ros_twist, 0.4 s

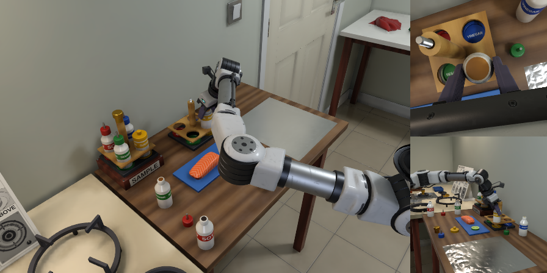R 897 -161 103, 47 -7 -88, -16 -99 -1, 43. Base. Camera 300 578 735, 50 -61 -62, -80 -60 -5

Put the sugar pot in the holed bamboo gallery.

twist: {linear: {x: 0.000, y: 0.000, z: -0.023}, angular: {x: 0.00, y: 0.00, z: 0.00}}
gripper: {position: 0.035}
cmd_vel: {linear: {x: 0.000, y: 0.000}, angular: {z: 0.000}}
